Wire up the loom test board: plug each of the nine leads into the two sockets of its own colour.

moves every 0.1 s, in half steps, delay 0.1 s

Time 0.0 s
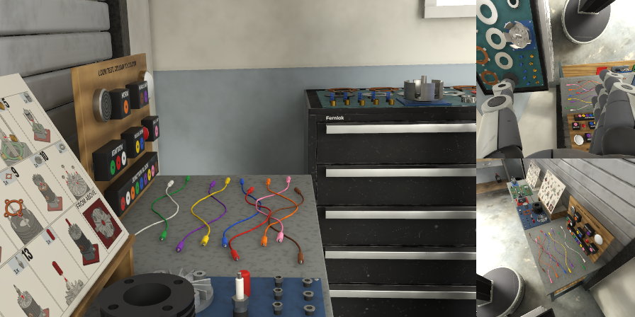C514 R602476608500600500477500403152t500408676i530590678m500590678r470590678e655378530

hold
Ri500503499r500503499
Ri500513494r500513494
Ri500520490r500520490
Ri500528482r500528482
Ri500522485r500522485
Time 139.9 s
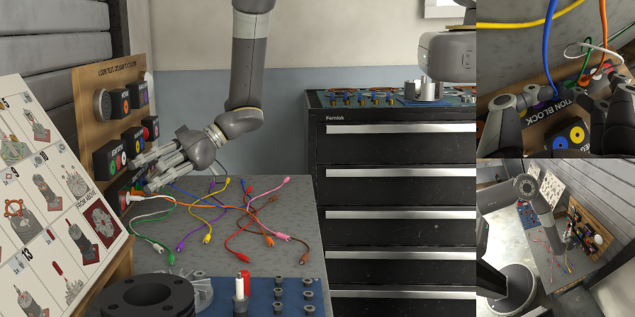C514 R446589545420553473500455411004t500485657i530600674m500512659r470611668e520465523

R470496498t500522485m500468475r500495503
R468496498
R464496498
R466494498i500499500r500492505
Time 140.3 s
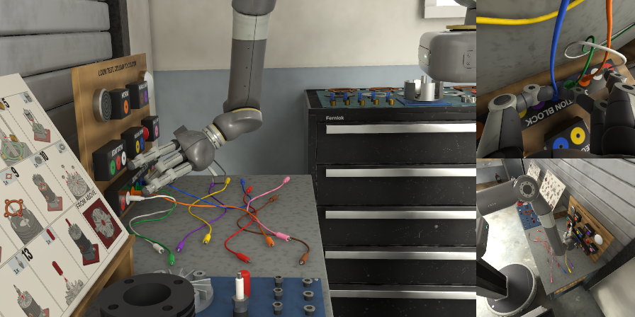C514 R445589545420552471503455411004t500485657i530597676m500512659r470612667e520466524

R470494498
R480494498
R490494496i500498500e500484474
R494494496e500484474
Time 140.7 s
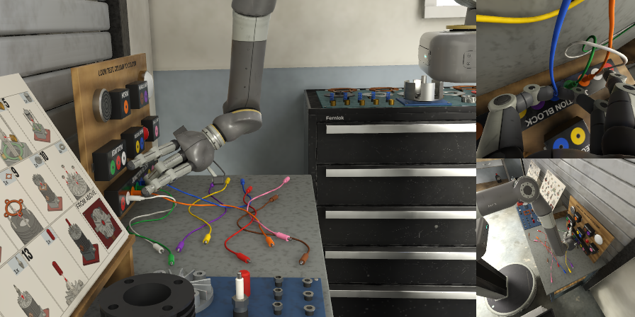C514 R445589545419552471503455411004t500485657i530596676m500512659r470611668e520466524

R498496496e500486476
R496496496500508494500e500488480
R496496496
hold
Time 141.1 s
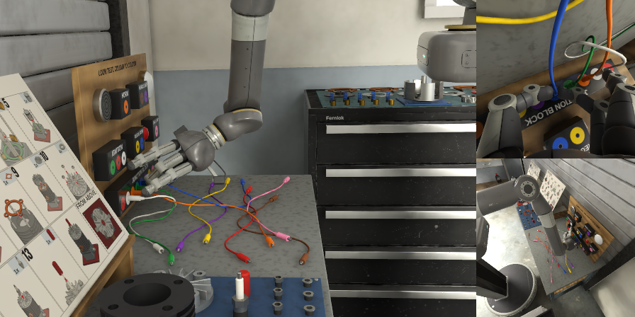C514 R445589545419552471502455411003t500485658i530594676m500511659r470611668e519465523

hold
R500500500500500500500
hold
Rt500522484r500493504
hold
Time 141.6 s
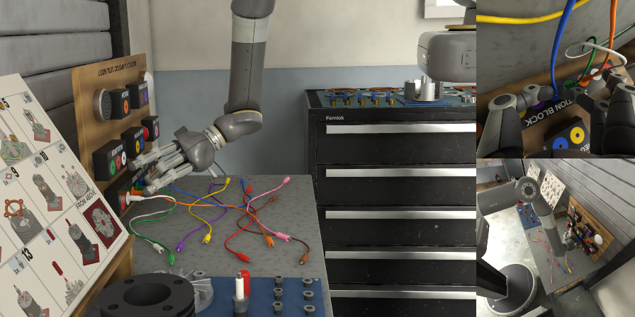C514 R445589545419551470504455411003t500485658i530594676m500511659r470608670e520466524

hold
R500500500500500500500r500492504
hold
Rr500492504
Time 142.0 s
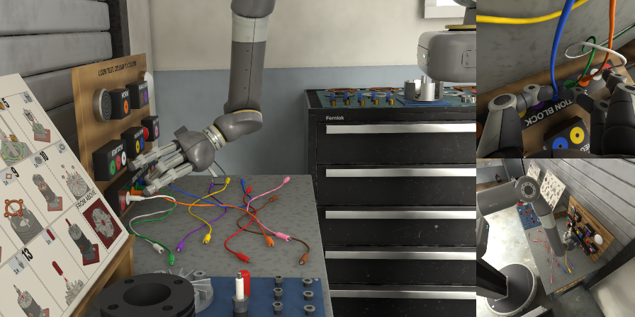C514 R445589545419550470505455411004t500485657i530594676m500512659r470605671e520467524

Rr500492504
Rt500518488m500473481r500494503
Rt500507496m500488494r500498501
Rt500499500m500499500r500501500
Rt500498500m500501500
Rt500497500m500502500r500501500
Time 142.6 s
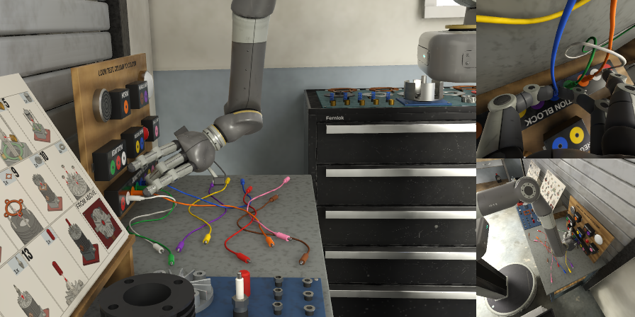C514 R446589545419551470505455411006t500483658i530594676m500513660r470605672e520466524

Rt500496499m500503499
Ri500502499m500503499r500502498
Rm500503499
Rt500499500m500501500
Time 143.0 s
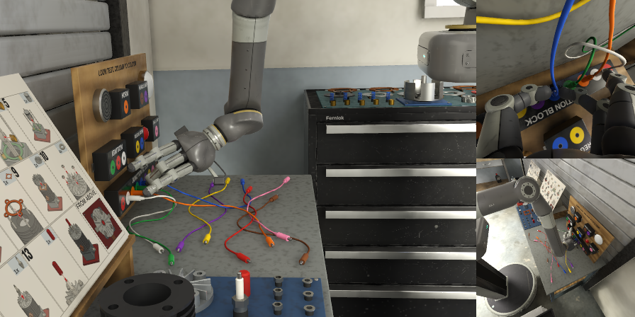C514 R446589545419551470505455411013t500480657i530595676m500516659r470605671e520466524

hold
Rt500501500r500502499
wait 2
R500496498
R502494498r500502499
R506490500
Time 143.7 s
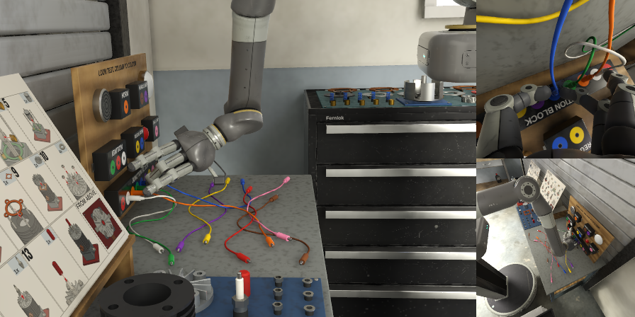C514 R446589545419551470504455411013t500480657i530596675m500517659r470606671e520466524

R512486502
R522478506
R528470502500498500500t500499500i500508496m500501500r500504497
R528468484502490498500t500499501i500518490m500501501r500510493
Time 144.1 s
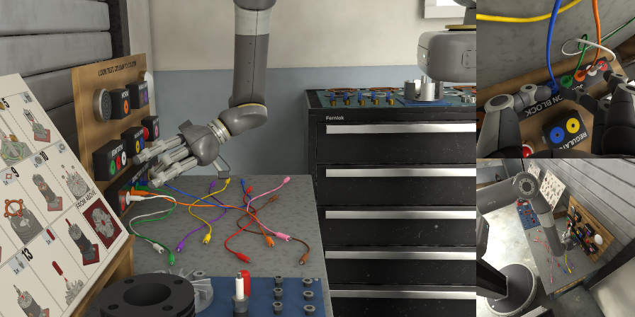C514 R450584546419551470505455411013t500480657i530597675m500517659r470608669e521460524

R526474462504480496500i500518490r500513491
R523480442508466494500i500519488m500501501r500511492
R521484428512454494500i500513491r500508494
R519486422514444494500i500509493r500505496e501492454
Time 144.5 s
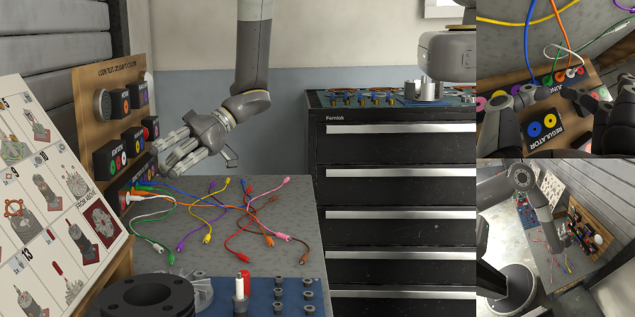C514 R456579534430556455525460412015t500479658i530620661m500518660r470621660e522455518

R519492420516438496500e499504450
R517498422514438496500i500502498r500501499e499508458
R515500424510440494500e496516466
R515502428508440494500e496520470
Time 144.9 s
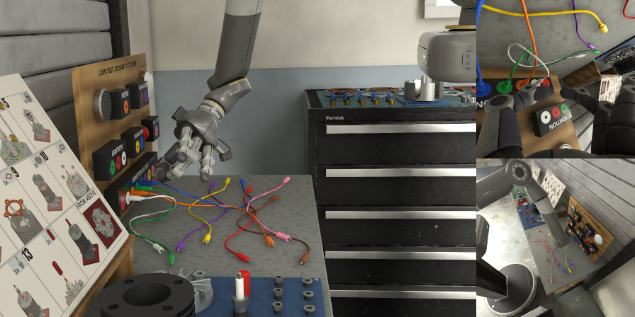C514 R460578516458564435561468428016t500479658i530623659m500518660r470623658e521456509

R515506426506440494500i500503497r500502498e494530472
R515510424506440494500
R515510422508442496500
R517512422512448506500
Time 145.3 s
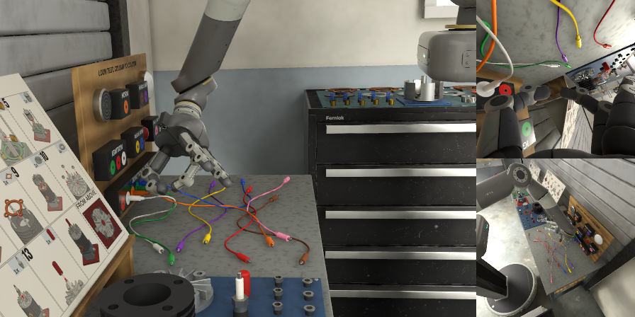C514 R464580499492569428586468461016t500479658i530622659m500518660r470623659e520463501

R519512424514454518500
R519512434512464524500
R515510446508476524500
R510508466504486514500
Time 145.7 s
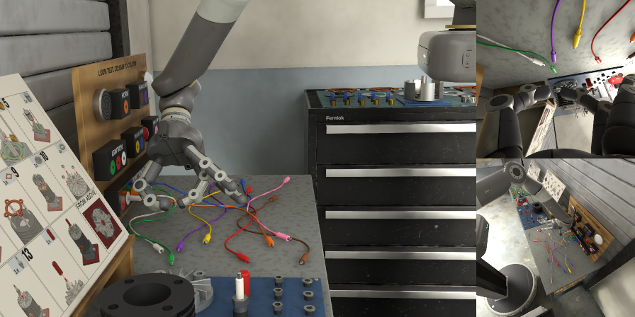C514 R468583485501574433598486485016t500479658i530622659m500518660r470623659e523463487

R506504480502494504500e506506476
R502502492
hold
hold
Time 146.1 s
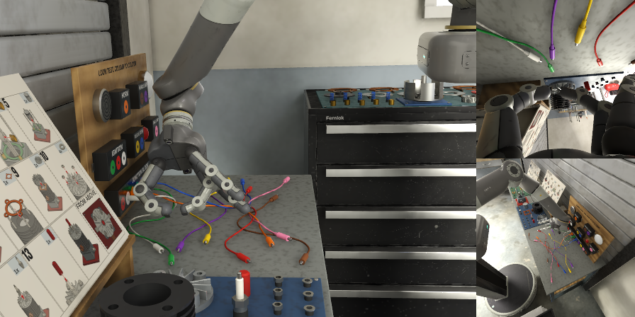C514 R469583482501575434598487488016t500479658i530622659m500518660r470623659e524463484

hold
R500510504
R502520506
R502534512
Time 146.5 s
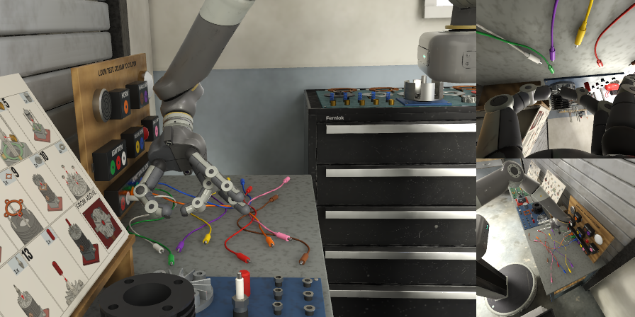C514 R469586483501575434598487487016t500479658i530622659m500518660r470623659e524465484

R502542516
R504546514500502500500
R502542510
R502536508
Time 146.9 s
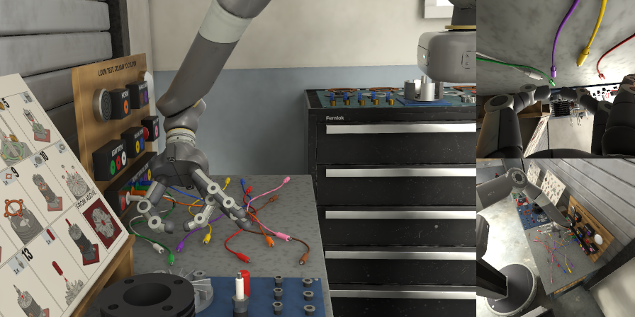C514 R469595486501575434598487487016t500479658i530622659m500518660r470623659e522472487

R500528504
R500518500
R500512500t500505500i500502498m500496500r500502498
Rm500495500
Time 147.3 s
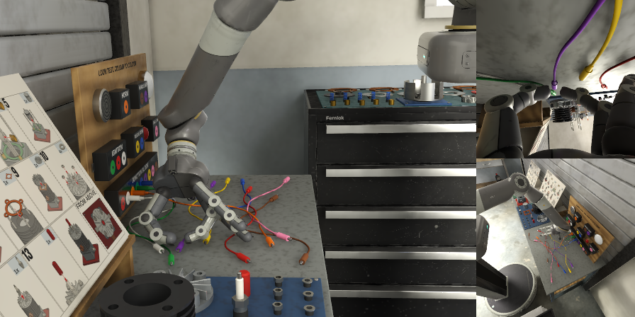C514 R470600486501575434598487487015t500480658i530622659m500518660r470623659e521476489

R500504500t500505500m500495500
Rt500504500i500503497m500495500
Rt500504500m500495500
R500502500m500495500
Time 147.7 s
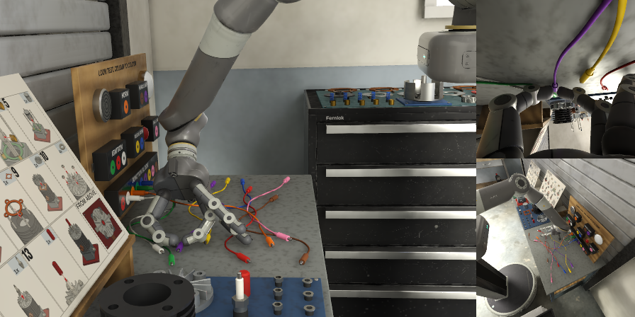C514 R470600486501575434598487487004t500485658i530621660m500512660r470622659e521477489

R500506500t500500499m500499499
Rt500509495i500502498m500485491r500501499
Rt500517489i500498501m500472480r500497502
R500500500t500523483i500494505m500464470r500494505
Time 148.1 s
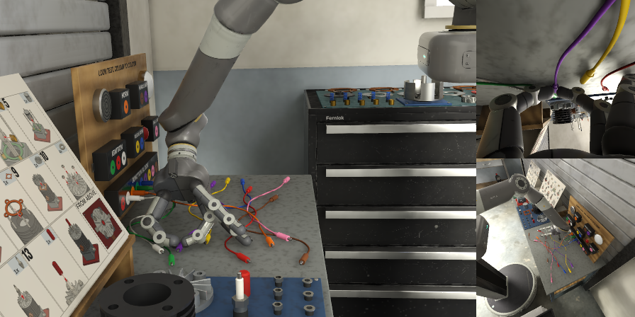C514 R469601486501575434598487487003t500485658i530620661m500511661r470620661e521477489

R500496500i500492506r500492506
R500490500t500524482i500492506m500463469r500494504
R500484500i500493505r500495503
R500478500i500496503r500499501
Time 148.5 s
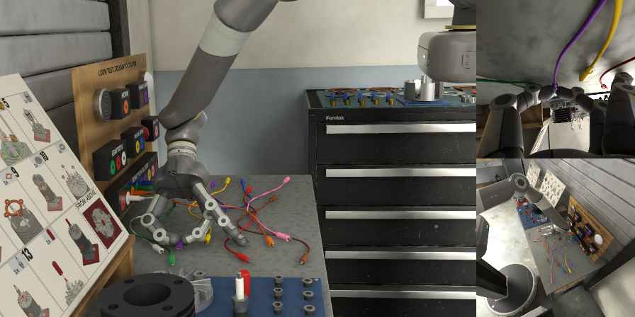C514 R469599486501575434598487486002t500485659i530609670m500511661r470606671e521475488

R500474500
R500474500
R500478500
hold
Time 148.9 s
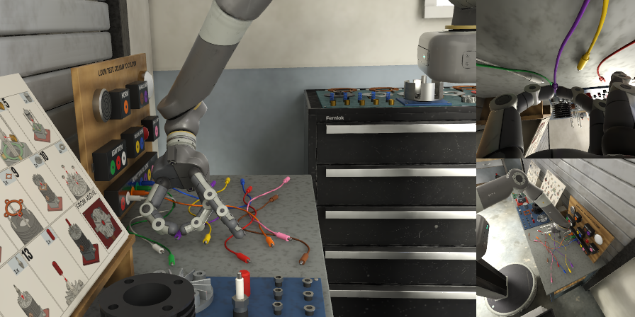C514 R469593486500575434598487486002t500485659i530608670m500511662r470608671e522471488

R500496500
hold
hold
R500492502e502498494
R500484506500502498500
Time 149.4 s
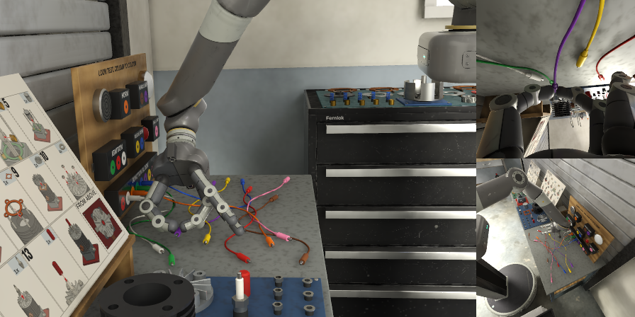C514 R469592486501575434598487487002t500485659i530608670m500511662r470608670e522470487

R502482524498510490500
R503482546496518480500
R505488568492530474500
R505492584490542476500
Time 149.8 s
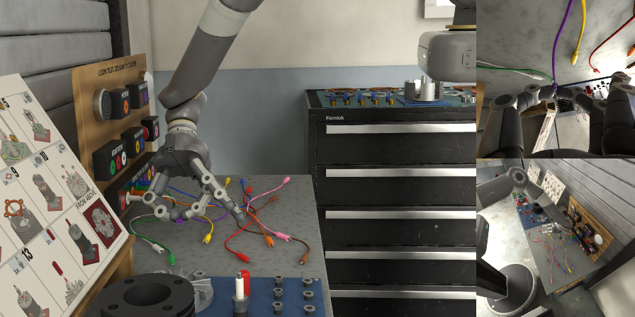C514 R470589495501573432593474473002t500485659i530608670m500511662r470608670e520468495

R507494594492554486500
R505494596496560496500e499474542
R499494592500562500500
R491496588500564500500
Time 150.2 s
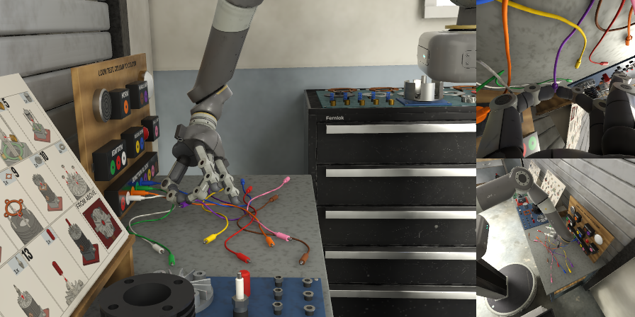C514 R470587516474571434571467437002t500485659i530609670m500511662r470608670e520463507

R485496586500564500500
R479496588500564500500
R471494586500564500500e504482514
R467496584502562502500e502490504
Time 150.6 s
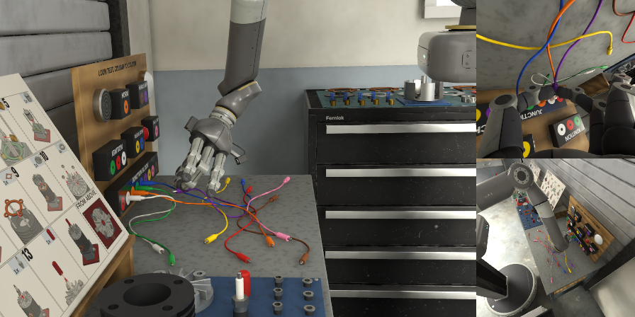C514 R465586536446570454532466412002t500485659i530609670m500511662r470608670e521458513

R461496581502556502500
R459498571500546500500
R457500553500532500500
R458502533500520502500
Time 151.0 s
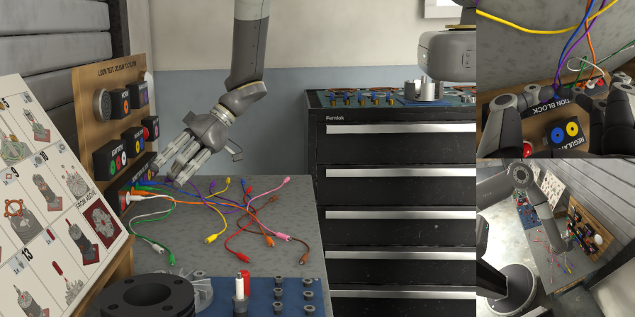C514 R456586552433570475500466406002t500485659i530609670m500511662r470608670e521457515

R466500516
R478500506
R490500502
hold
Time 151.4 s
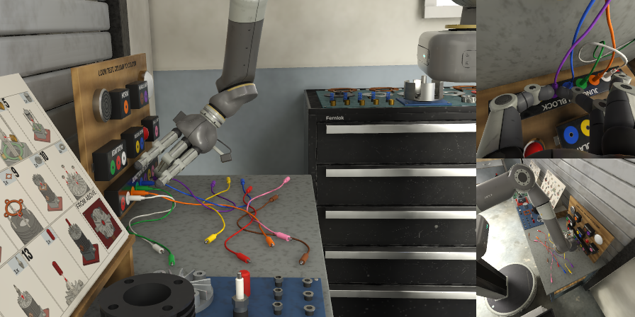C514 R451586555432570477497466406002t500485659i530609670m500511662r470608670e520459515

hold
R496500502
R492502504
R492502504
R492500502
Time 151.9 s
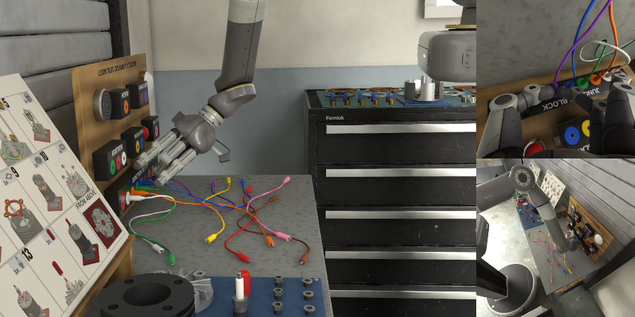C514 R449587555432570477497466406002t500485659i530609670m500511662r470608670e520460516

R492500500
R494500500
R494500500
R494500500
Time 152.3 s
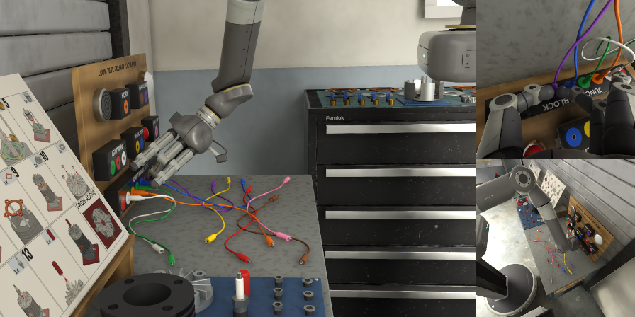C514 R448587555432570477497466406002t500485659i530609670m500511662r470608670e520460516

R494500500
R494498500
hold
hold
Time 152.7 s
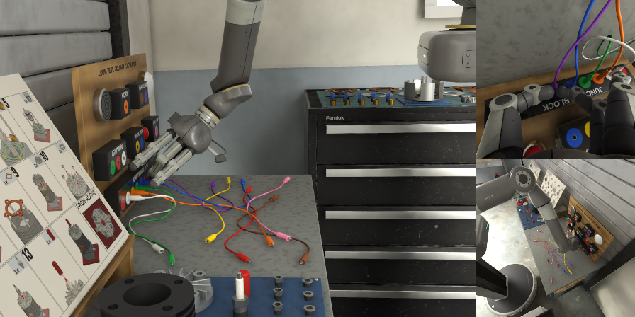C514 R448587555432570478497466406002t500485659i530609670m500511662r470608670e520460516

R494498498500500500500
R492498498
hold
R490498498
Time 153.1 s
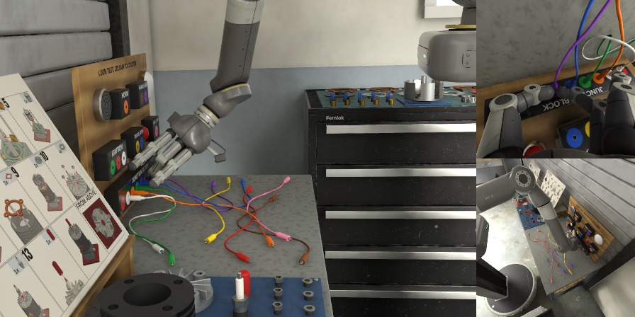C514 R447587555432570478496466406002t500485659i530609670m500511662r470608670e520460516

hold
R490496498
hold
hold
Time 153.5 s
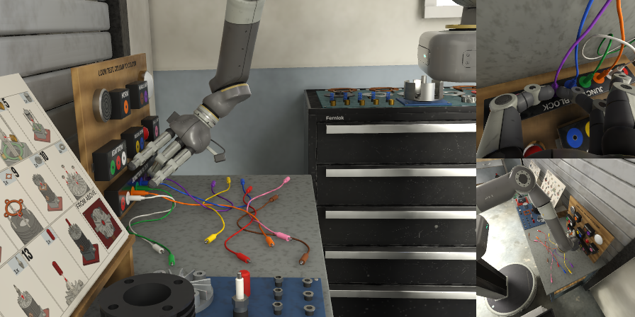C514 R447587555432570478496466406002t500485659i530609670m500511662r470608670e520460516

R492496498
R494496498t500520487i500499500m500470478r500499500e500502492
Rt500507496i500499500m500488494r500501500
Rt500499500i500501500m500501500r500501500
Rt500498500i500500501m500502500
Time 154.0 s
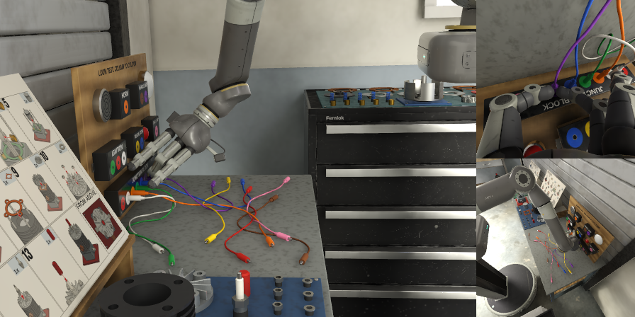C514 R447586555432570478496467406002t500485659i530607671m500511662r470606672e520461515

R498500498500500500500t500496500i500498502m500504500
Rt500495500i500499501m500505500
Rt500495499i500508494m500507499r500508494
Rt500497499i500508494m500505499r500511492
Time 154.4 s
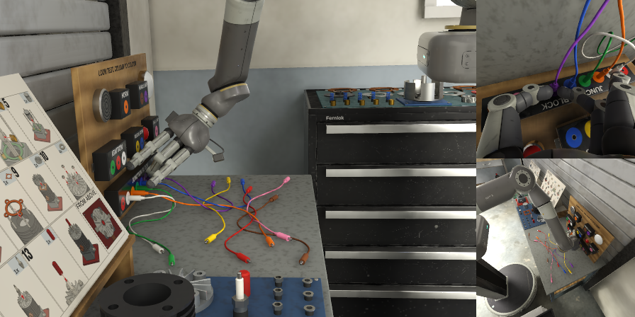C514 R447586555432570478496467406010t500481659i530607671m500515662r470607671e520461515

Rt500499499i500513490m500503499r500509493
Ri500511491
R500500500498500502500i500509493r500509492
R502506498490494508500
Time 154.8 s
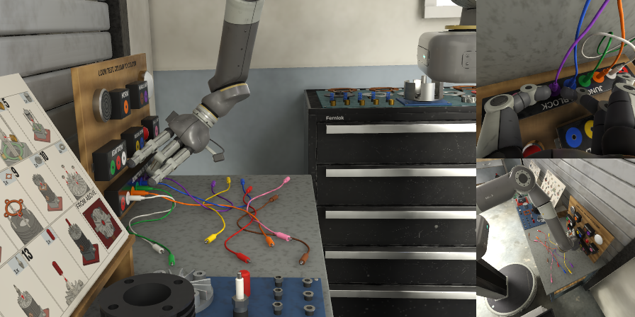C514 R447586555432570478496466406015t500480658i530616664m500518660r470616664e520461515

R504514498482488514500t500505500i500508493m500495500r500507494
R502514500482488516500
R498510498484492514500m500494500
R498506496t500501500m500494499r500501499
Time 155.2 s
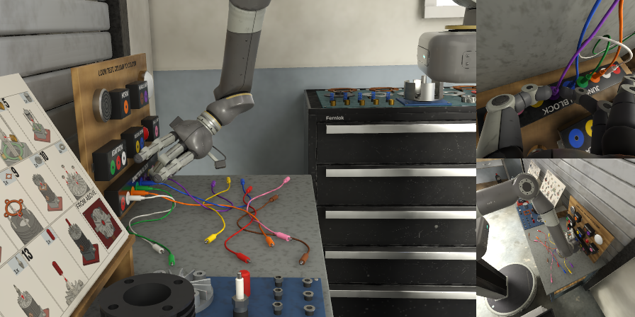C514 R447589554428560465506456410009t500483658i530623659m500515661r470624658e520466528

R498502500496498502500t500503498i500501499m500492496r500499501
Rt500512492i500498502m500480486r500494505
Rt500520487i500494505m500470476r500493506
Rt500522485i500491507m500468474r500492506
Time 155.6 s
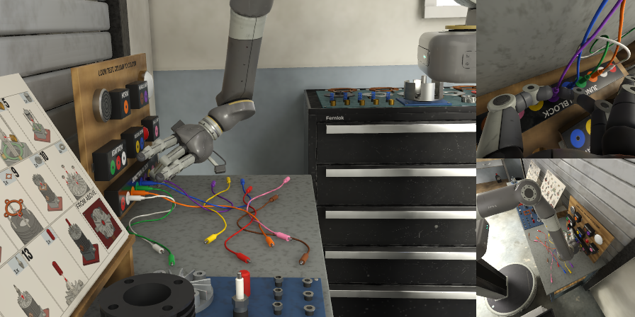C514 R447589554427558463508453412005t500484657i530621660m500512659r470621660e520467530

Rt500523485i500491507m500468476r500492506
Ri500494505r500492506
R500494496500500494500i500497502r500492505
R498490494500500488500r500492505
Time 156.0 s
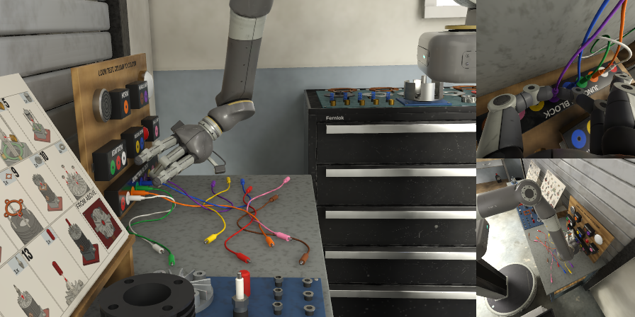C514 R447589554428558463508453412004t500484657i530610669m500511659r470612667e520467529

R494492496500498490500i500498501r500492505
R490494496i500497502r500492505
R484494496t500522484i500497502r500492505
R480494496i500496502m500468476r500493504
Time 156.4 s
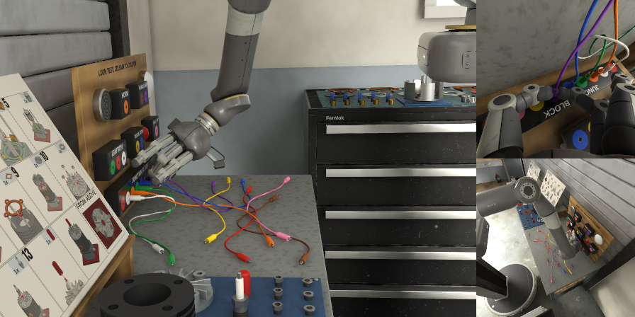C514 R447589554432563462505452412004t500484657i530607671m500511659r470603673e520466528

R478494496i500498501
R478494496
R476492496i500497501
R470492496
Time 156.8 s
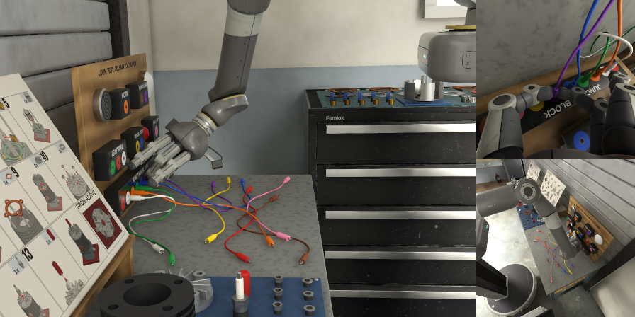C514 R445589554432563462505452412003t500484657i530604672m500511658r470599675e520467528

hold
Rt500521486i500495502m500467476
R482492496
R494492496i500495502
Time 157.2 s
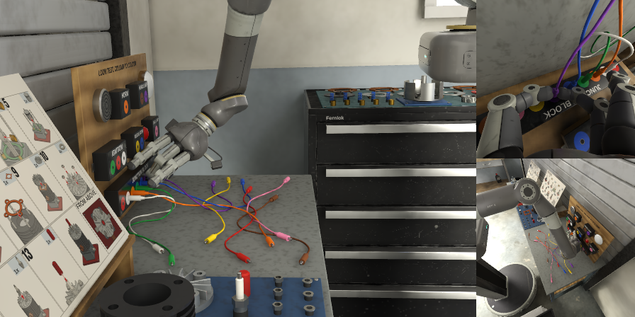C514 R445589554432562462505453412003t500485657i530599674m500511658r470599675e520467528

R498492494
R500492494
R500494494
hold
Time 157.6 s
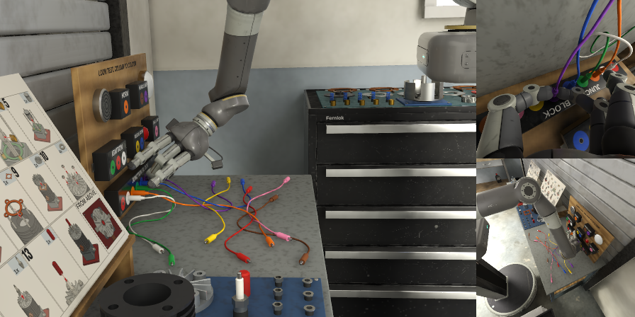C514 R445589554431562462505453412003t500484658i530596676m500511659r470598675e520466528

hold
R494494496
R490494496
R486494496
R484494496
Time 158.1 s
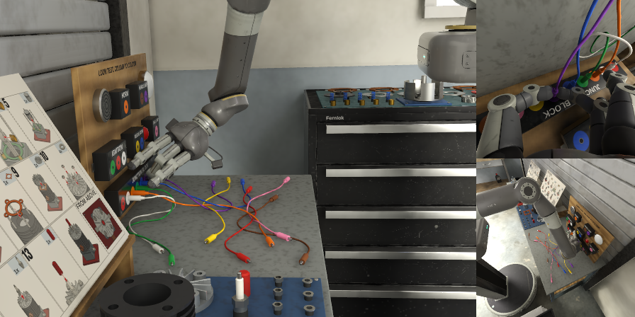C514 R445589554432563462505453412003t500484657i530596676m500511659r470598675e520466528

hold
Rt500517489m500474482r500499500
R492494496t500506497m500490495
R498494496t500499500m500499500r500500501e498500490
R500494496t500498500m500501500r500501500e498500490
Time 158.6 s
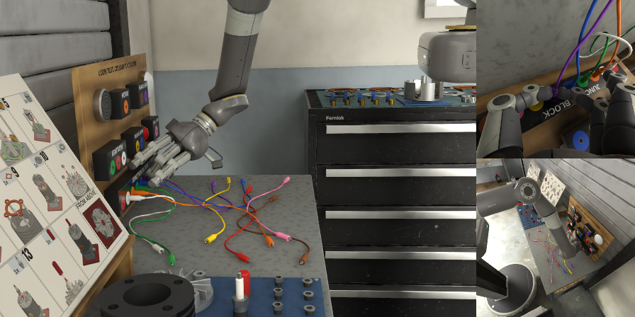C514 R445588554431562462505453412005t500483658i530596676m500511659r470598675e520466527

Rt500497500m500503500e500498498
Rt500497499m500503499r500499500
R500498500m500503499
R506494502m500502500
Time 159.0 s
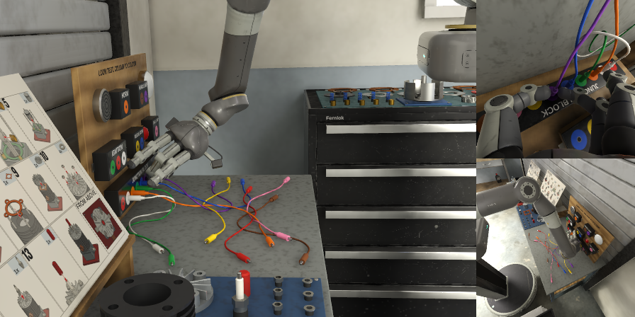C514 R445588553431562462506453412012t500479657i530596676m500514659r470598675e520466527

R514488504t500499500
R522478508
R526470506t500500501i500513493m500503501r500512493
R530474488502496500500i500517491m500504501r500519488
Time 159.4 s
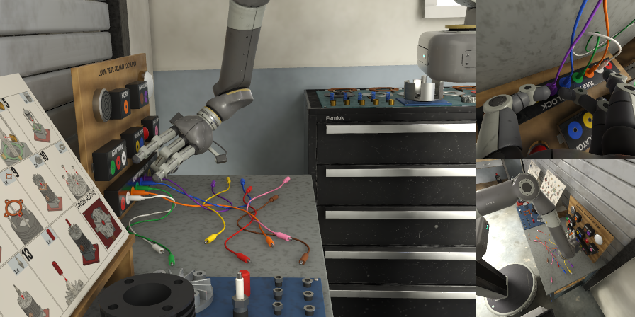C514 R450584555431562462506453412014t500478657i530597675m500515659r470600675e521461527

R534482466504490498500i500517490r500520487
R537492442508482498500i500515490r500514490
R537498422512474498500i500513490r500510492e501482444
R541502407516464498500i500510492e501486430
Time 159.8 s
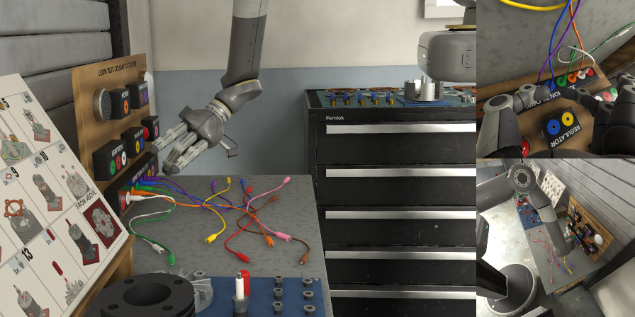C514 R458581543437565458517458411017t500478658i530618662m500519660r470620661e522455519

R545504399518456500500i500506495r500504496e503488426
R545504397514454500500r500502498e503496434
R545504397508452498500e505498442
R545504399502452498500i500501499e505502452
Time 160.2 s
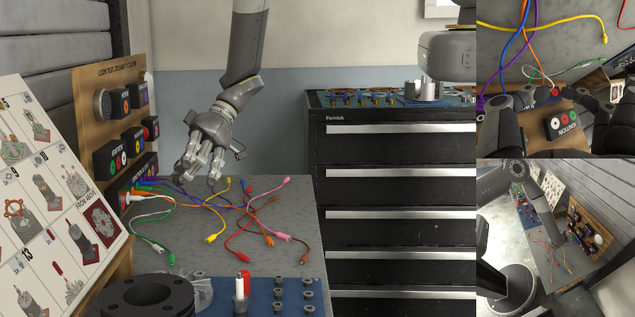C514 R468582520454570446547468418017t500478658i530624657m500519660r470624658e522453504

R543504401502456500500e507502450
R539504411510464506500e515494432
R535502422518472514500e523488418
R529500436518480516500
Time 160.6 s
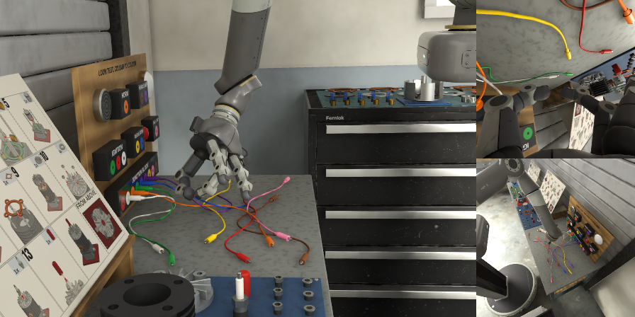C514 R477583500466573441570477432017t500478658i530625657m500519660r470624657e525452489

R523500452516488516500
R516502470510494510500
R510502482
R504500490500498500500
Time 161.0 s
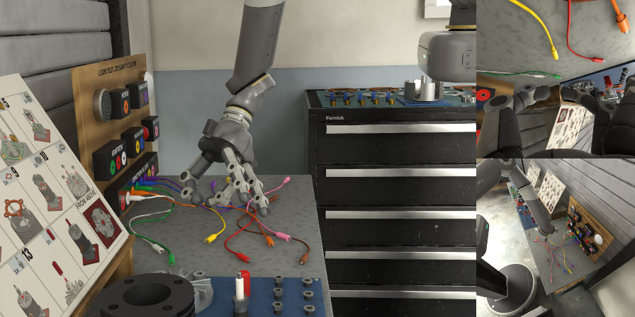C514 R481583492464575445575488435017t500478658i530625657m500519660r470624657e529450480

hold
hold
hold
R502506504496496496500t500501500
R504514506494492492500
